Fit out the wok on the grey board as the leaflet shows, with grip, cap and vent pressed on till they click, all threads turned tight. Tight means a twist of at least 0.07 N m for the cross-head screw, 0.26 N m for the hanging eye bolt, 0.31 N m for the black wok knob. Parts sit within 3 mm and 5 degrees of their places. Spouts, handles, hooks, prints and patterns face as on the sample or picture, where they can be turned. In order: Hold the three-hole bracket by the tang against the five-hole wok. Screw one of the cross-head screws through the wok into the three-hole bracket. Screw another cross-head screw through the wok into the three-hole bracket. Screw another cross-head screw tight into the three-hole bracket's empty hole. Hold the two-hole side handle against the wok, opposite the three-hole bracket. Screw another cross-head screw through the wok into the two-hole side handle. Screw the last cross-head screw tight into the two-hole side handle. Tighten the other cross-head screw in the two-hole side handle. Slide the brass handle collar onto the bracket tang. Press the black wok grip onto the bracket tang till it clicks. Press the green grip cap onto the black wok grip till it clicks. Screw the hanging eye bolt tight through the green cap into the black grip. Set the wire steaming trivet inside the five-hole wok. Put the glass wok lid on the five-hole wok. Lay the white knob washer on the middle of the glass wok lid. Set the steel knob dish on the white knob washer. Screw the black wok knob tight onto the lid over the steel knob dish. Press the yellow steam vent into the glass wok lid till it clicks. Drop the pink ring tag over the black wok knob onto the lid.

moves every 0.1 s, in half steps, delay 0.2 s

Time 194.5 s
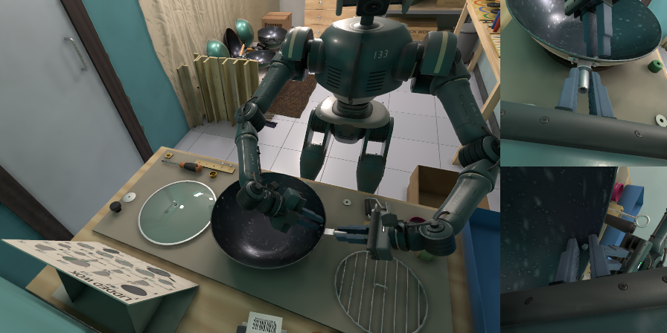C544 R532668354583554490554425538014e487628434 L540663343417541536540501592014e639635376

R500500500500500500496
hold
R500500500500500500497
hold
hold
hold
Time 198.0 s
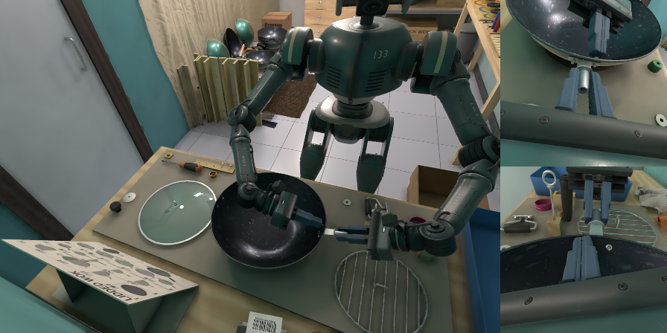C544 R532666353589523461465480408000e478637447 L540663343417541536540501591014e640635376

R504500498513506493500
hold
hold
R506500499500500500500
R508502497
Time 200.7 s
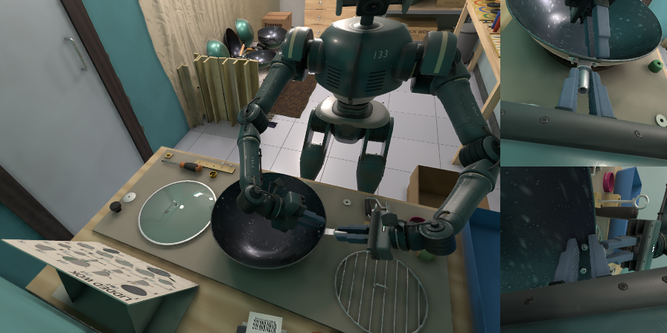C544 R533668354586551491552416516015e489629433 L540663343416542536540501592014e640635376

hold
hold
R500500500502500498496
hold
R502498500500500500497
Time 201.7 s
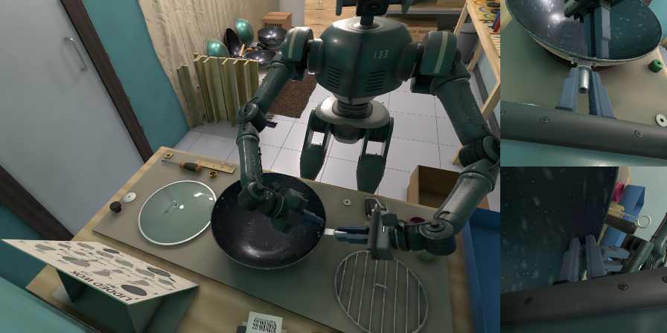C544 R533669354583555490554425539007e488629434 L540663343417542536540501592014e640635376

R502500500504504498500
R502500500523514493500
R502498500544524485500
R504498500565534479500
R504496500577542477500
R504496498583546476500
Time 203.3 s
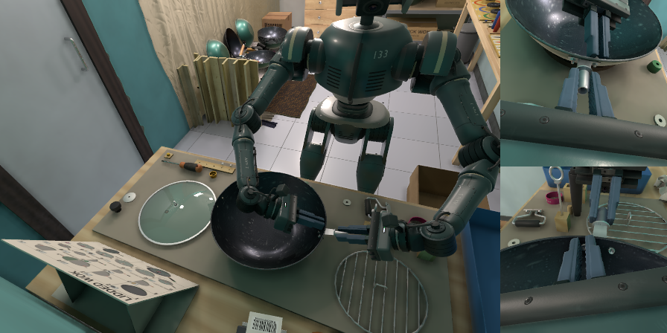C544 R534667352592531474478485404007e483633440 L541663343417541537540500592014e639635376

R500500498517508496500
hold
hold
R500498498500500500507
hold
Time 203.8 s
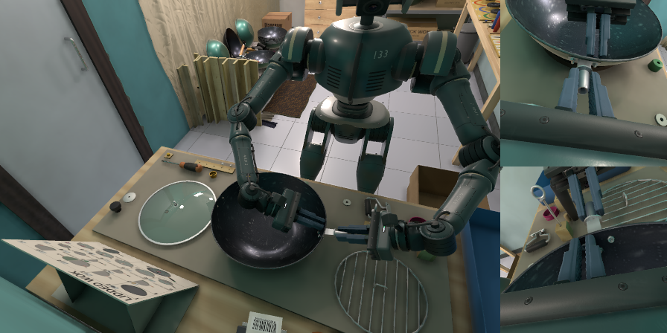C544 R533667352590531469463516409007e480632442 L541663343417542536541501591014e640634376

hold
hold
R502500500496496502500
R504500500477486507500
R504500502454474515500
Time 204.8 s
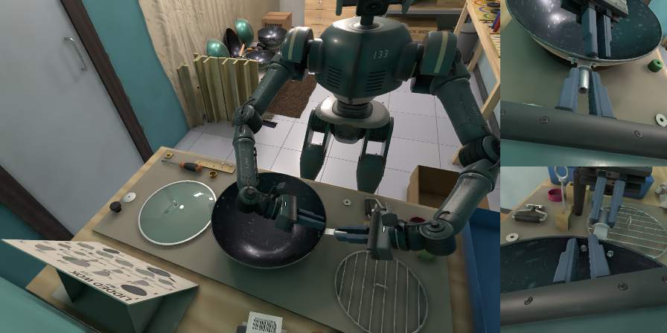C544 R533666353592532479492463407014e484633438 L540663343417542536540501591014e640635376

R502502504414454526500
R500504504414454526500
R498504502416454526500
R498506500416454526500
R498506500418454527500
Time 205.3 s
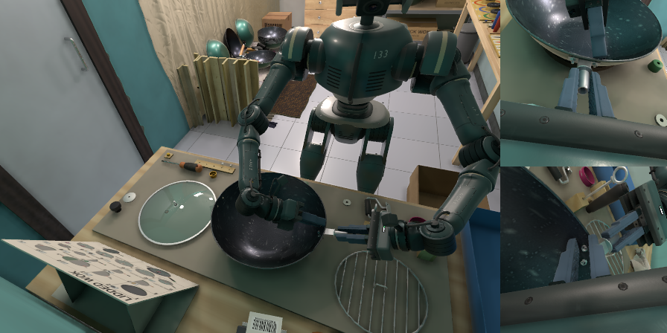C544 R533668354590542490537414465014e489630433 L540663343417542536540501591014e640635376

R498504500427460524500
R498504498442468517500
R500502498467482510500
R500500498
hold
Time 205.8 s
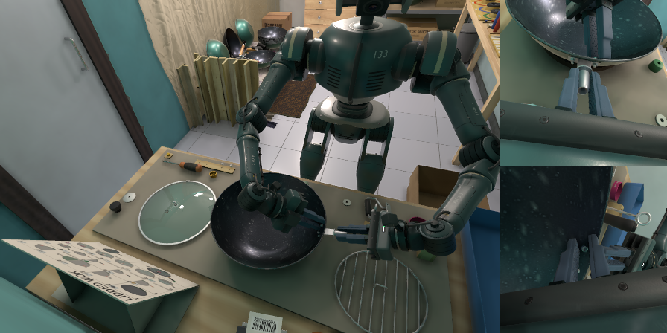C544 R533669354583554490554424536014e488629434 L540663343417542536540502591014e640635376

hold
R502500498500500498496
hold
R502500500500500500497
hold
R502500500500500500497
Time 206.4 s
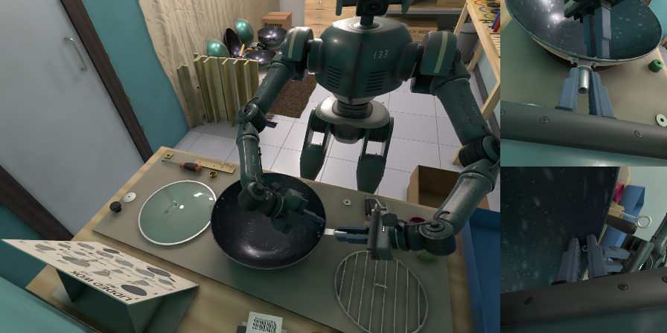C544 R533669354583554490554425539010e488629434 L540663343417542536540501591014e640634376

hold
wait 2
R502500500504502496500
R504500500523514491500
R504498500546526485500
R504498500565536479500
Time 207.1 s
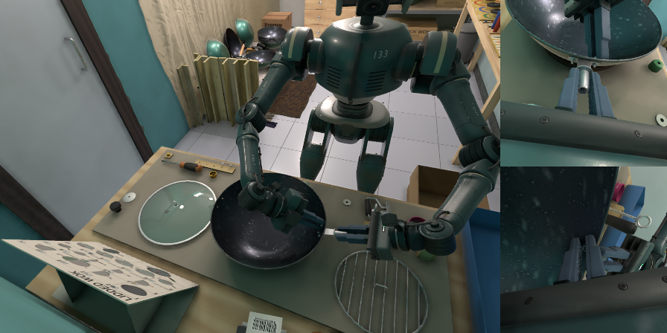C544 R533669354583554490554424537007e488629434 L540663343417542536540501592014e640635376

R504496498577542477500
R504496498583546476500
R504496498584546474500
R504496496586546474500
R502496496585544476500
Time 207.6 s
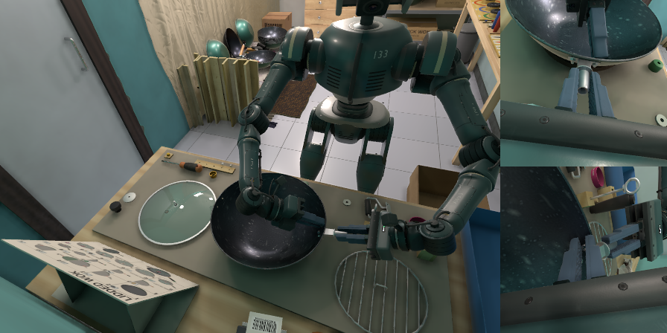C544 R533668354589544490540413472007e490630433 L540663343417542536540501592014e640635376

R503498494583544476500
R503498494583546476500
R501498494588546474500e471500523
R501500494586546474500
R501500494577540477500
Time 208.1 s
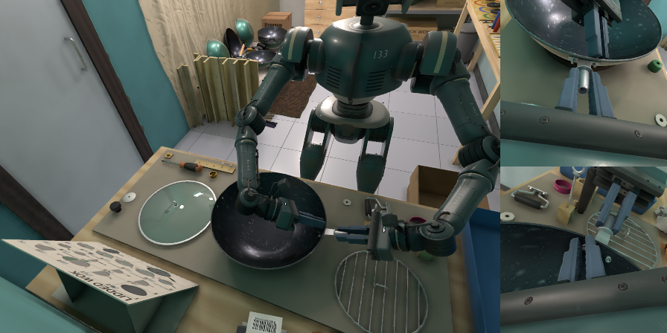C544 R534667353592532480496456410007e486633437 L541663343417541537540501591014e639635376

R498500496565532481500
R500500496540520489500
hold
hold
L498500500
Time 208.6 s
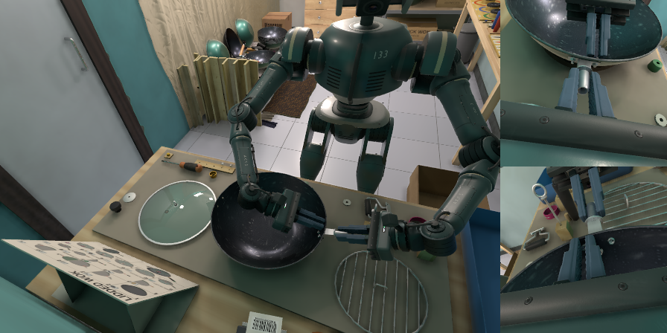C544 R534666352590531469464514408007e480632442 L541663343417542536541501591014e640635376

hold
R500500498500500502508
hold
hold
R504502500500498500500
R504500502496496502500
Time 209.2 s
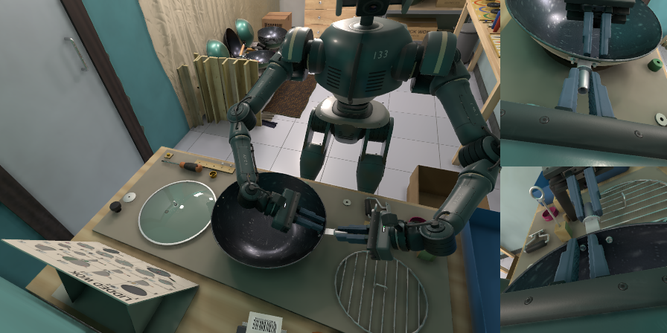C544 R533666352590531468462516409015e479632442 L540663343417542537541502591014e640635376

R504500502477486507500
R505500505454474515500
R505504507433462520500
R503506506421456525500
R501508506416454526500
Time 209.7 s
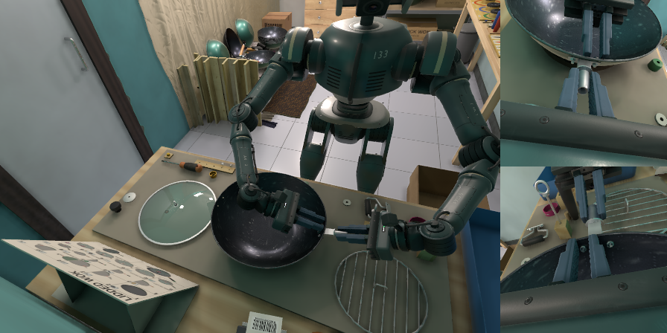C544 R533666352591531472470499404015e481632441 L541663343417542537541502591014e639635376

R502508504414454528500
R500506504414454528500
R500506502414454528500
R500506502414452528500
R500504502416454526500
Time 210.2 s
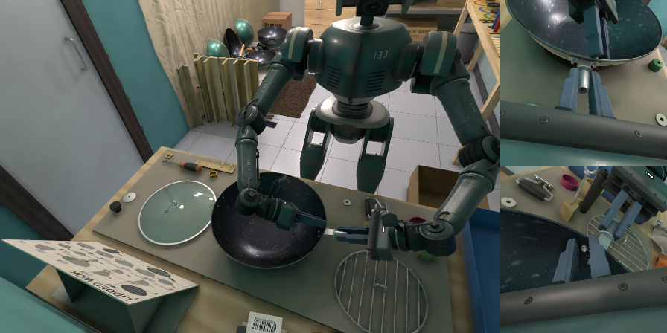C544 R534667354592536486516432429015e488632435 L540663343417542537541501591014e639635376

R498504502416454526500
R498506500419454525500
R498504498427460522500
R498504498442468517500
R500502498467482510500
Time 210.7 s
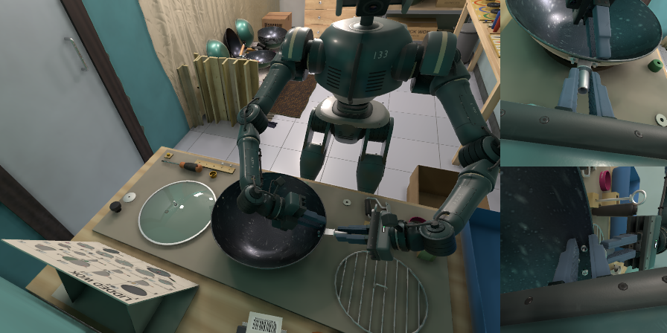C544 R533668354586550491550414508015e489629433 L540663343417542536540501591014e640635376

R502500498488494503500
R502500498
hold
R502500498500500500496
hold
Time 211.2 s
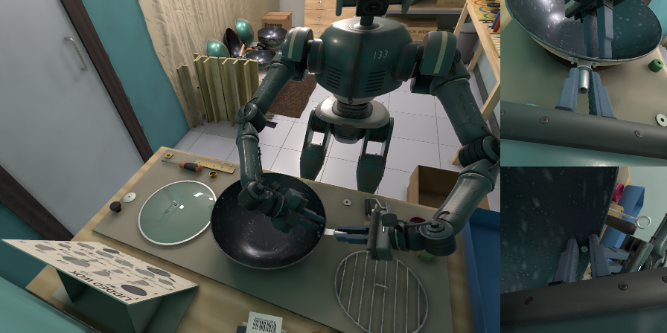C544 R533669354583554490554425539015e488629434 L540663343417542536541502591014e640635376

R502500498502502500497
hold
R504500498504502498497
R504500498523512493500
R504498498546526485500
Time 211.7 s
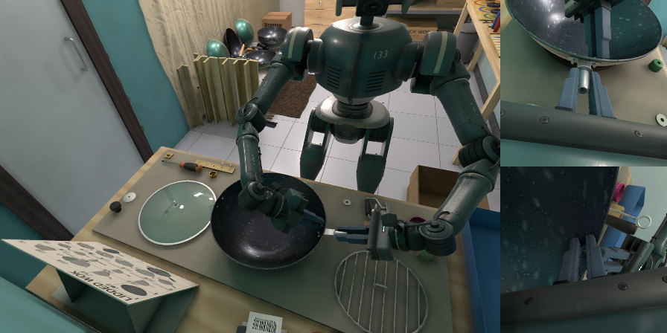C544 R533669354583555490554425538008e488629434 L540663343417542536541502591014e640635376

R506498499565538479500
R506496499579544475500
R506496497586548474500
R504496496586548474500
R505496495586548474500
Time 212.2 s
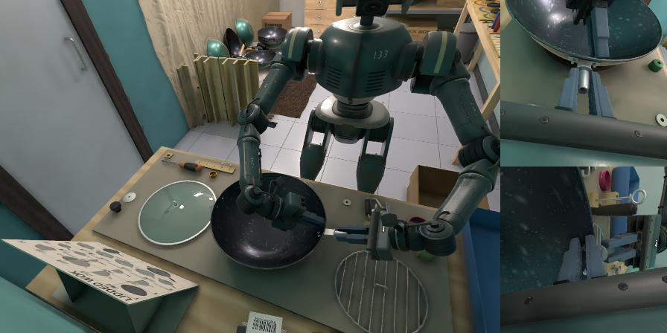C544 R533668354588547491546412490007e490630433 L540663343417542536540502591014e640635376

R505498495586546474500
R503498494588546474500
R503498494588548474500
R501500492590548474500
R501500492588546474500e475496521
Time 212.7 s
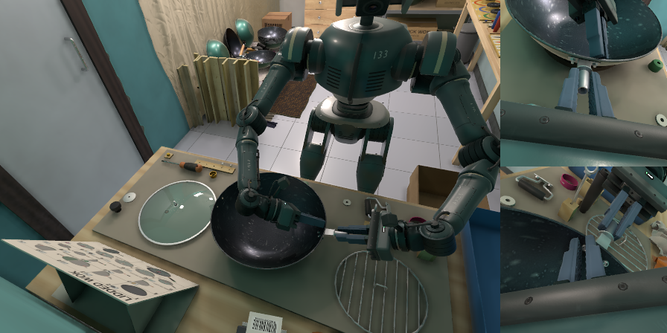C544 R534667353593534483507442419007e487633436 L540663343417542536541501591014e639635376

R501502494579542477500
R501504494567536480500
R500502496540522487500
R500502498519508494500
hold
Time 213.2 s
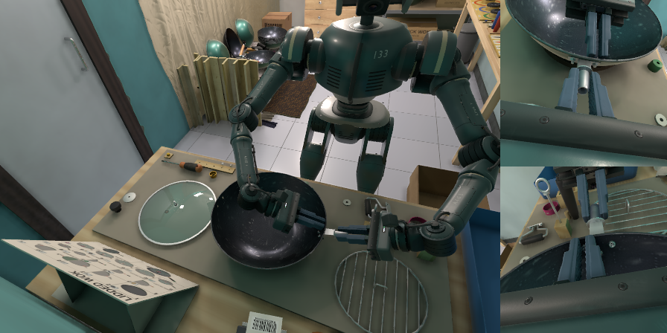C544 R534666352590531470466508406007e481633442 L541663343417542537541501591014e639634376

hold
R502502498502502500507
hold
hold
R504502500
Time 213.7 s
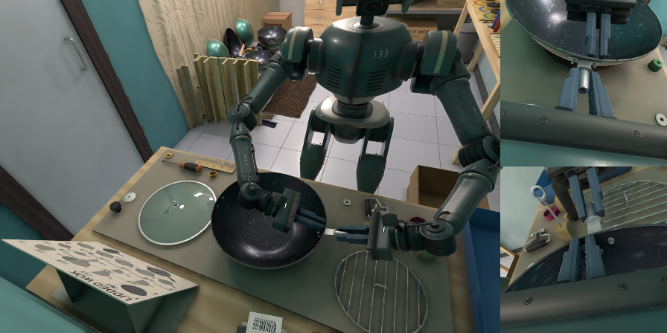C544 R533666352590531469463515408010e480632442 L541663343417542537541502591014e639634376

R504502500498496500500
R504502502479486506500
R505502505456474513500
R505504507437464521500
R503508506425458525500
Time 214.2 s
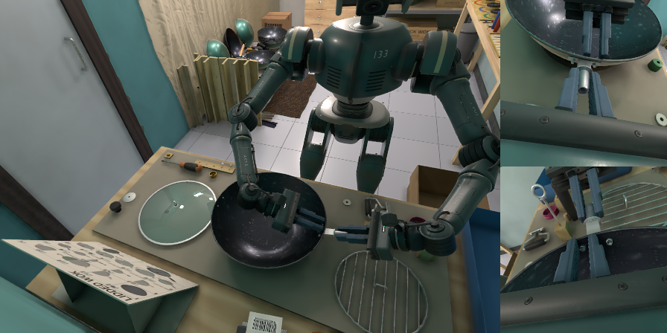C544 R533666352590531470466509406014e481633441 L540663343417542537541502591014e639634376

R501508506416454526500
R502508504414454526500
R502506502416454526500
R504502504416454526500
R504502504414452526500
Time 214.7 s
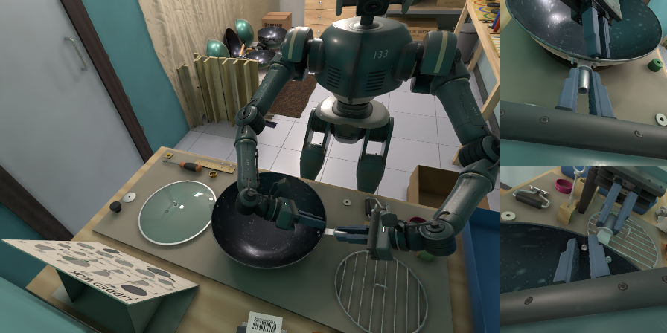C544 R533667353592534483507443418014e487632436 L540663343417542537541501591014e639634376

R500504502416452526500
R500506502416454526500
R500506500419456525500
R498506500427460522500
R500504496442468517500
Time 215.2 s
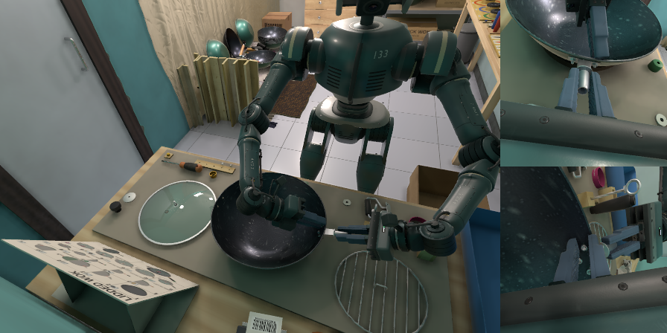C544 R533668354588547491547412491014e490629433 L540663343417542536541501591014e639634376

R500502496467482510500
R502500496488494503500
hold
hold
R502500498500502500496
